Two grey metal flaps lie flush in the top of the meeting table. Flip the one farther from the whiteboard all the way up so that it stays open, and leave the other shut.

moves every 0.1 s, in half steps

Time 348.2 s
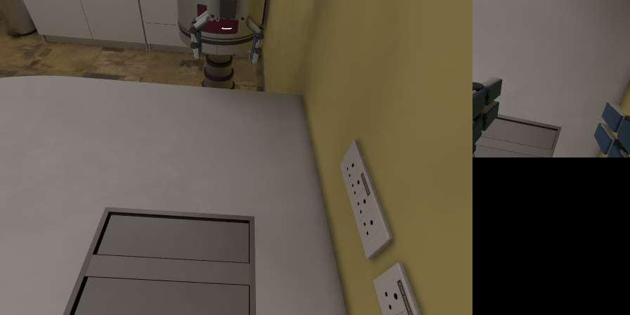C548 R498583407500600500600500497120e494470472

R500500500500500500460
R499506492496506500460
R498514480492516499460
R495526459484532498500
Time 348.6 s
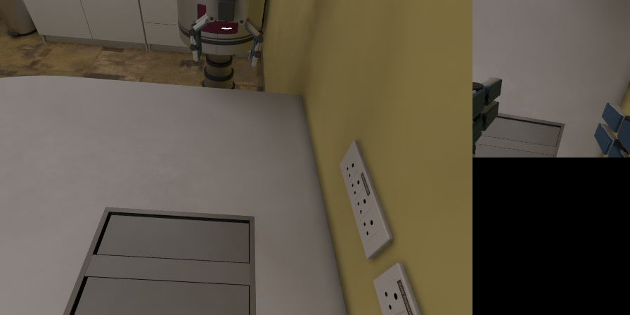C548 R498585404500600497599500490120e494471472

R491534439474546495500
R487540424469558490500
R485542422465562488500
R484538419464564484460
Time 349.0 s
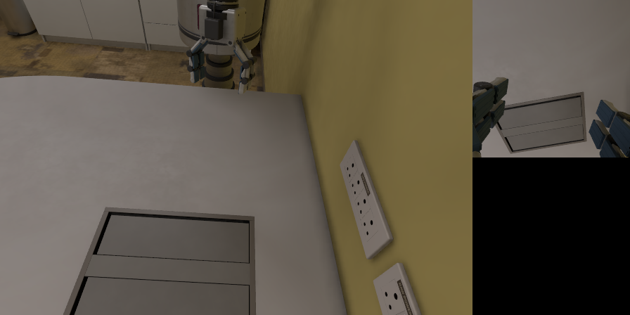C548 R495593390501597477588488454105e493476467

R485534422462564481460
R483528423462564477460
R483524427463562473460
R480518431463560469460
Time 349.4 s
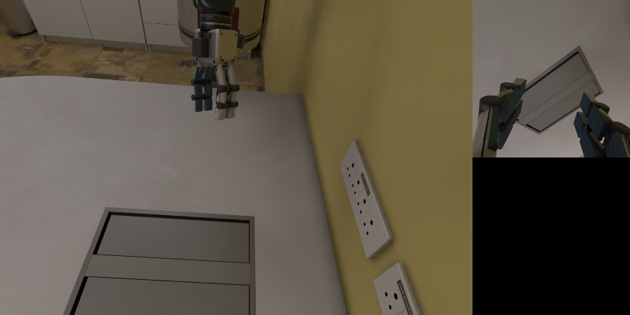C548 R492599375501588453557461428068e491482463

R477516437464558467460
R477510441462556465460
R477508443462554461460
R480502447463550457460
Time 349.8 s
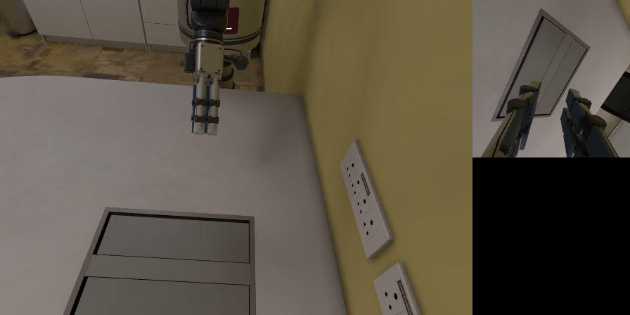C548 R488601363499574433516434427031e489489459

R477500453463548455464
R475496459461546453500
R472494464462544451500
R472488468460542449500
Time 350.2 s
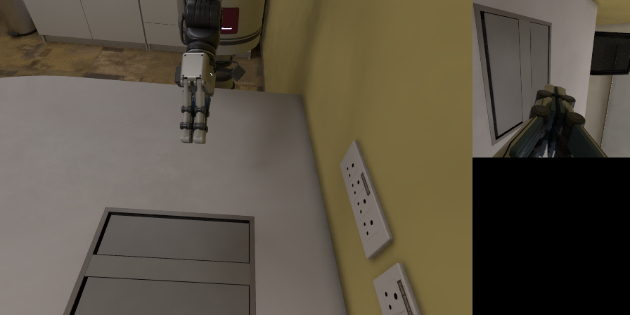C548 R483600355497556417472420447000e487496456

R471486472460538447500
R472484481460534447500
R471484486462528449500
R477484493467522456500
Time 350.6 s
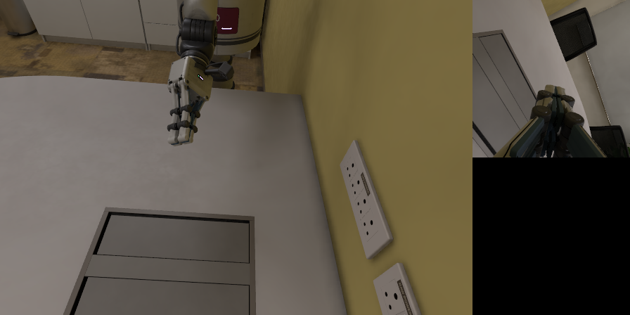C548 R477597352493534406436427479000e485503453

R482488496474516465500
R492494499484508480500
R496498500493504491500
hold
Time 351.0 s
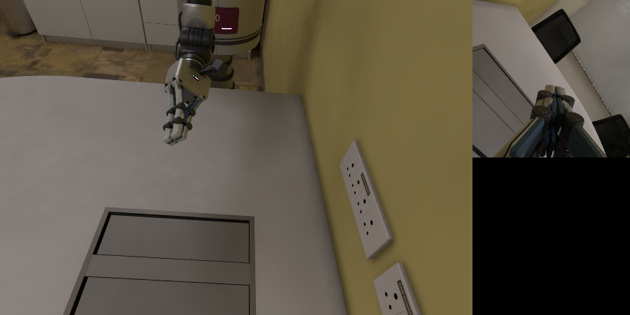C548 R476595351491526404426434489000e484507452

hold
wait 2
R500508500e500506500
R500518500e500518500
R500532500e500532500
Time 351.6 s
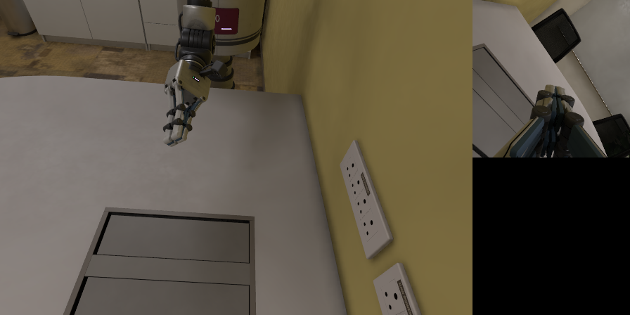C548 R476597351491526404426434489000e484508452

R500542500e500542500
R500552500e500552498
R500556500e500554498
R500552500e500550498
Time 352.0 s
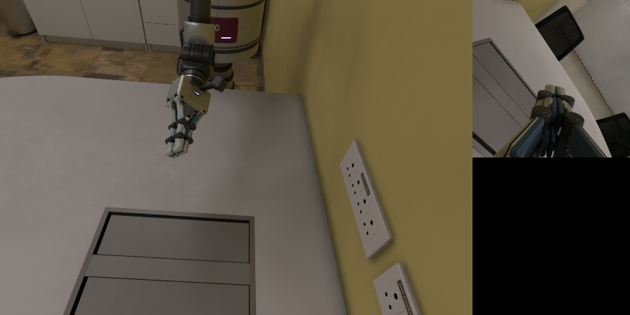C548 R476607351491526404426434489000e484518452

R500542500e500542500
R500540500e500542500
R500540500e500542502
R500548500e500546500
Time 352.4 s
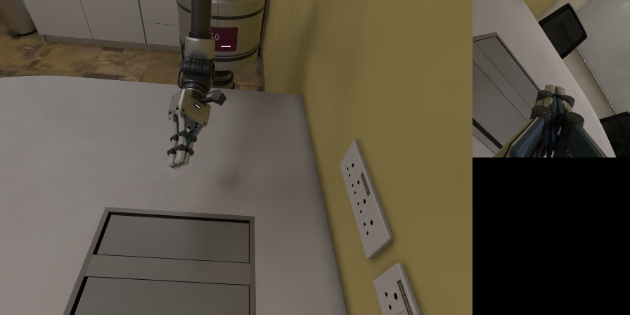C548 R476615351491526404426434489000e484527452

R500542500e500542500
R500542500e500542500
R500542500e500542500
R500542500e500542500
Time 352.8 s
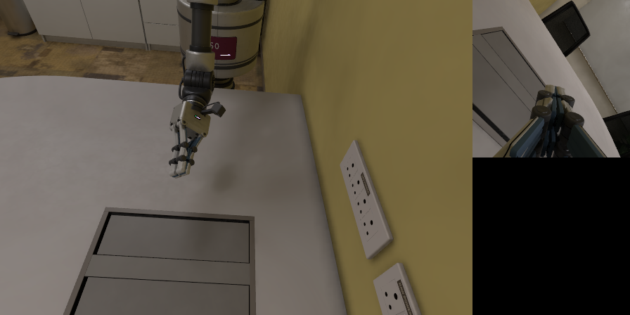C548 R476624351491526404426434489000e484535452

R500540500e500540500
R500536500e500538502
R500544500e500542500
R500540500e500540500
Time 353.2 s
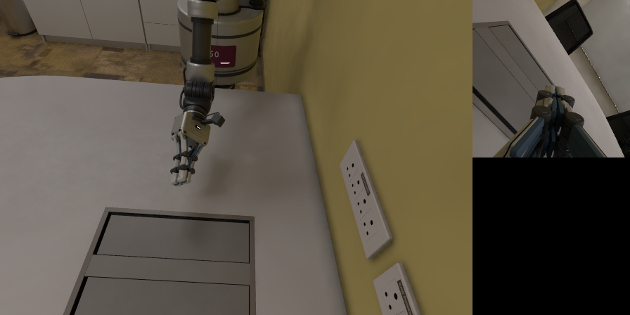C548 R476632351491526404426434489000e484543452

R500540500e500540500
R500538500e500540502
R500534500e500536504
R500522500
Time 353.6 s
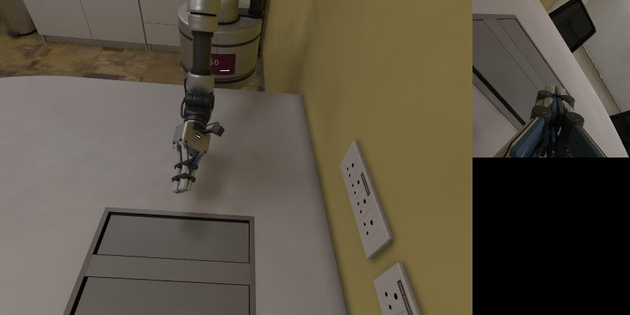C548 R476640351491526404426434489000e484551452

hold
hold
hold
hold
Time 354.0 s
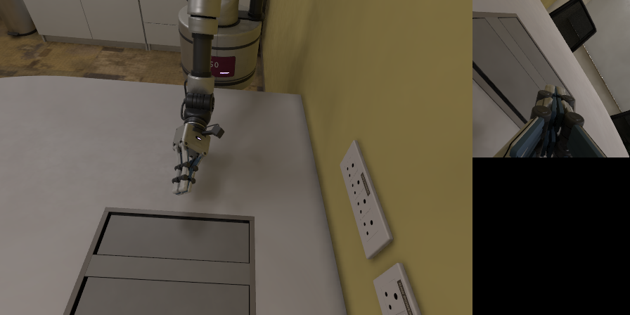C548 R476641351491526404426434489000e484552452

hold
R500506496499502490500
R501514492498506480500
R500526486496510463500
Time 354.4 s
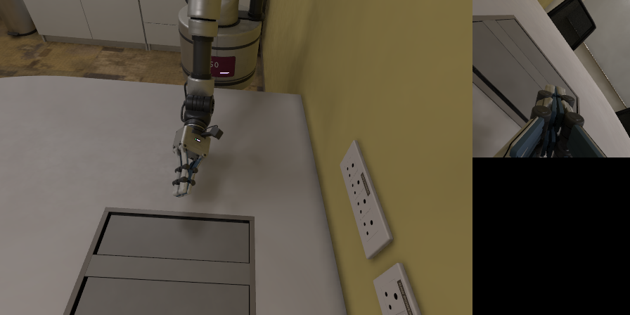C548 R476642350491526404420441492000e484553452

R500534480496514451500
R498540480495516445500
R498538482495516445500
R496532485495514455500
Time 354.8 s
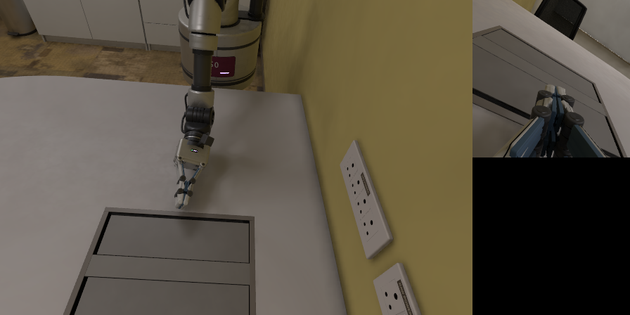C548 R475650346490526404404473503000e484562450

R495522489498510469500
R499512494500504484500
R500504498
hold
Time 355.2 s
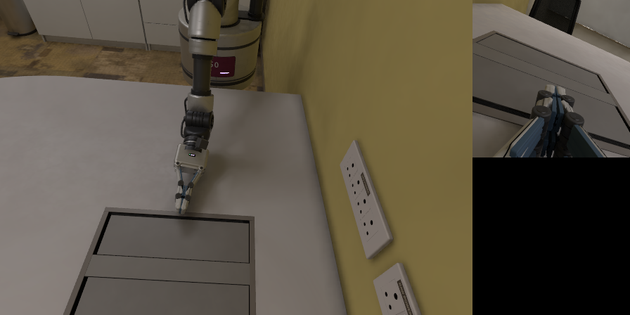C548 R475652345490526404402483506000e484565450

hold
R498502500
R496506500
R496510500
R498510500
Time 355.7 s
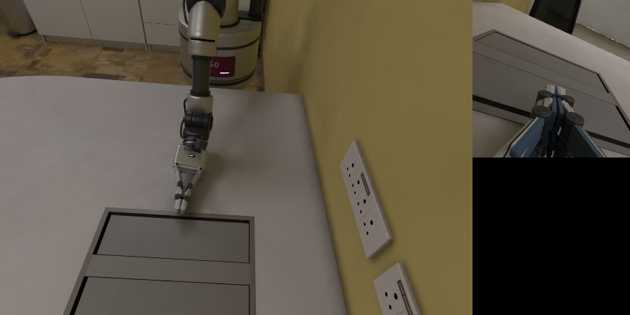C548 R474653345490526404402483506000e484566450

R498510500
R498510500
R500510500
R500510500
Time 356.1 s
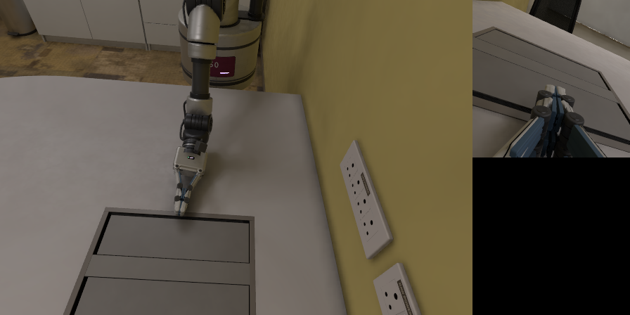C548 R474655345490526404402483506000e484568450

R500512500
R500500500
hold
hold
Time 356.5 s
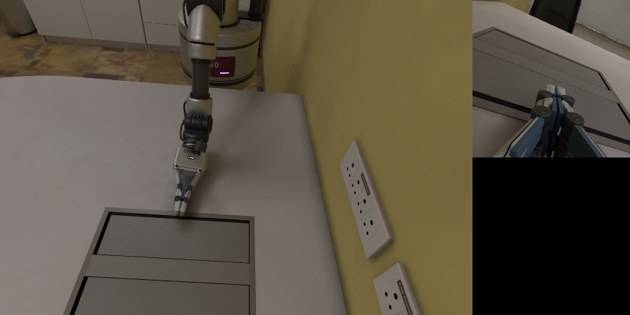C548 R474655345490526404402483506000e484568450

hold
hold
hold
R501504494
R501506490
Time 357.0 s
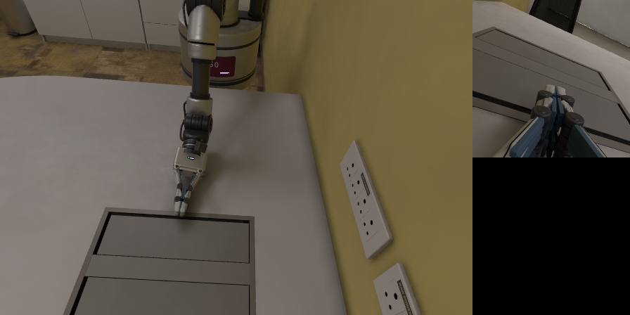C548 R474655344490526404402483506000e484568450

R500508484
R500506484
R500502482
R499502478
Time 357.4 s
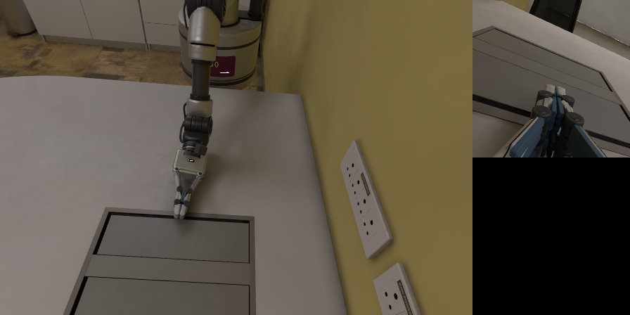C548 R474655343490527404402483506000e484570450

hold
hold
hold
R499490476490500501500
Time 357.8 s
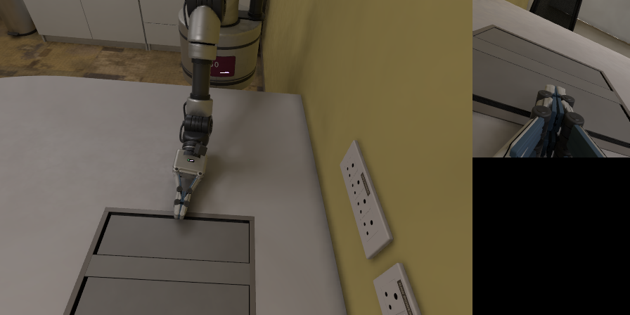C548 R474655343490528404402483506000e484569450

R499480474484500500500
R499474474
R499466474
R499462476
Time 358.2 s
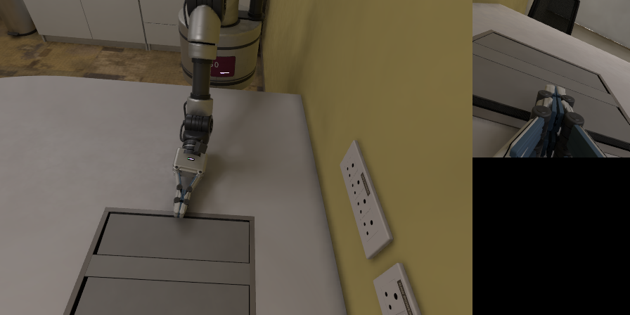C548 R474652343490525404402483506000e484569450

R499462476
R499460476
R499454472494498501500
R500452468
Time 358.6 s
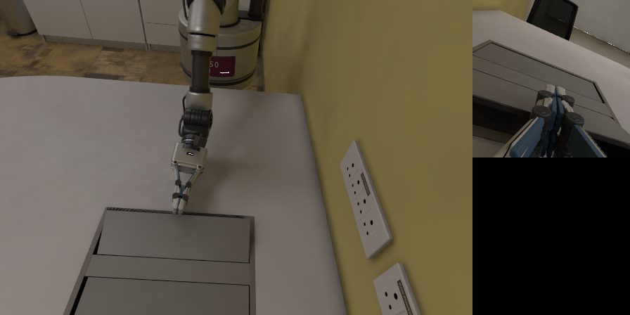C548 R474646341490524403402483506000e484564450

R499454462498500502500
R499458458
R500464454500500500500
R498472451
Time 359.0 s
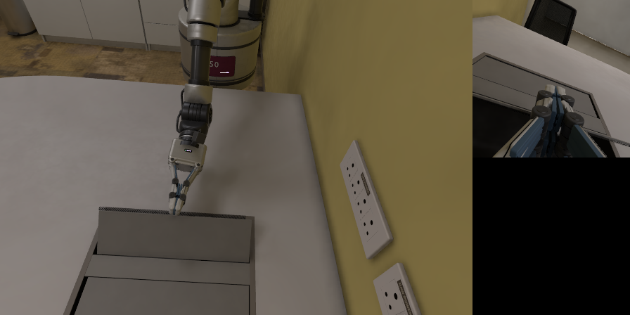C548 R474636335490524403402483506000e484560451

R498480447
R498488447500500500500
R498496447
R498504447
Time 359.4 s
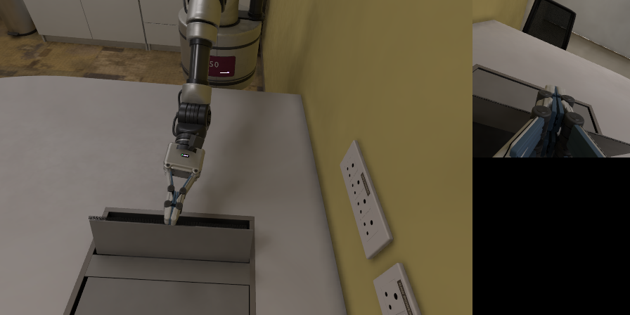C548 R474631325490523403402483506000e484563450

R498510447
R498514453
R499518460
R500520468
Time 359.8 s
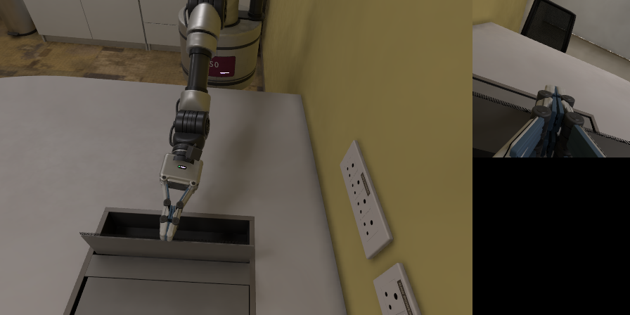C548 R473630316490523403402483506000e484573449

R499520478
R499520488
R499520494
hold
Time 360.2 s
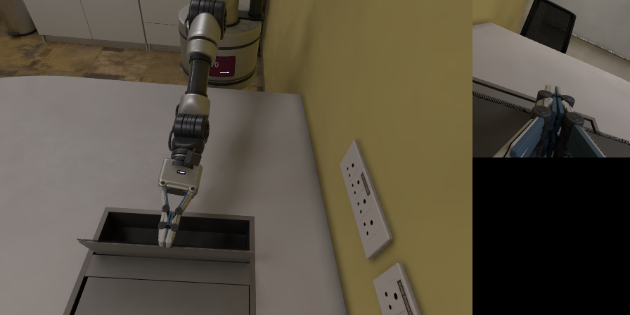C548 R473630313490523403402483506000e484581450

R500518498
hold
hold
R500502498506500499500
R500486500506500499540
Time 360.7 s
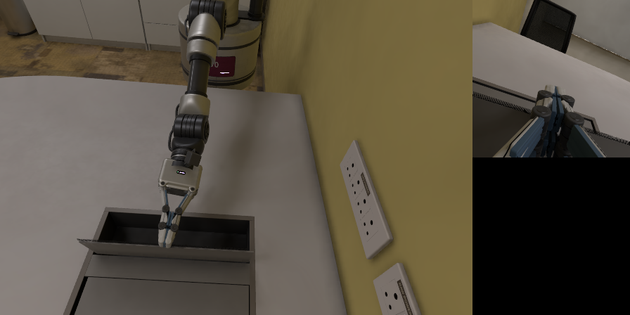C548 R473630313490524403402483506000e484580450

R499470506504500500540
R500458516500500500540
R500456532500500500540
R502460549502500500540
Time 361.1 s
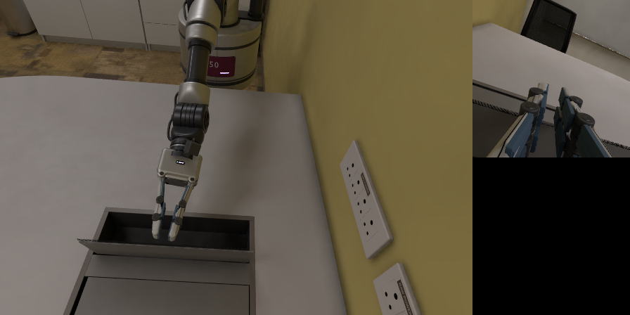C548 R473624316490525404402483506021e484567450

R502462565502500500540
R501466575500500500540
R501474579500500500540
R501480577500500500540
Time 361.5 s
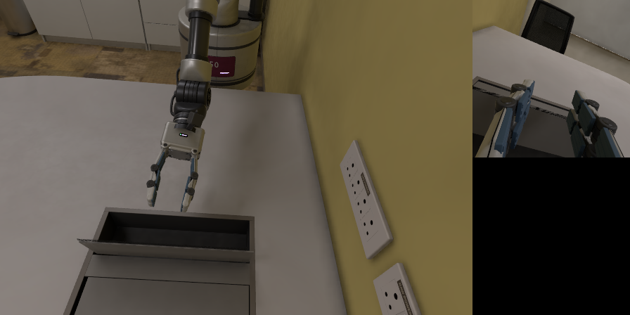C548 R474617330490525404402483506057e484546454

R502484569500500500540
R501488559500500500540
R501492542500500500540
R501496528502500500536
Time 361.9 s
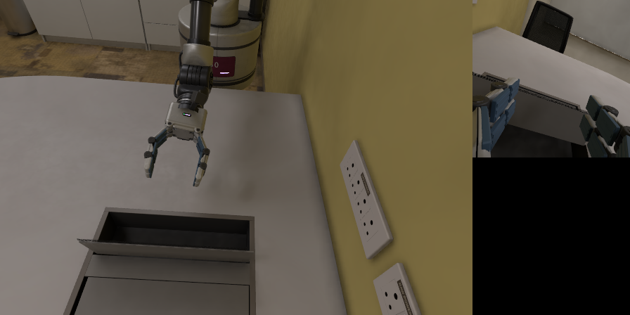C548 R474614342490525404402483506092e484536458

R500500514
R499500506500500500500
hold
hold
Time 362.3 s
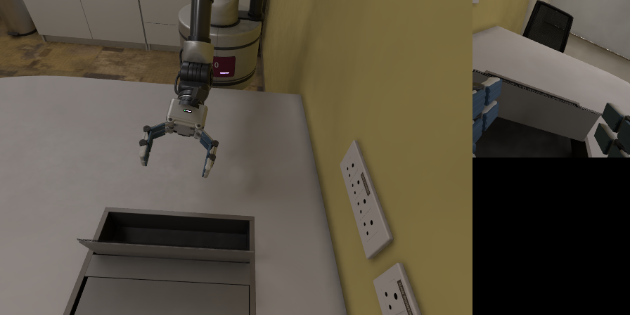C548 R474614344490526404402483506120e484535459

hold
hold
hold
hold
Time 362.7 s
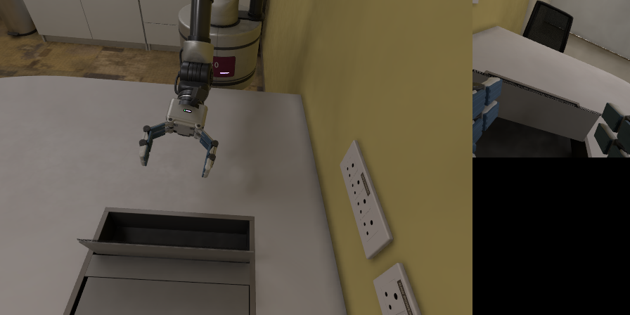C548 R474614344490526404402483506120e484535459

hold
hold
hold
hold
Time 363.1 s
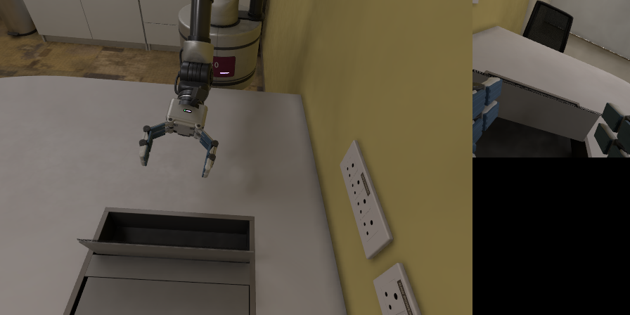C548 R474614344490526404402483506120e484535459

done
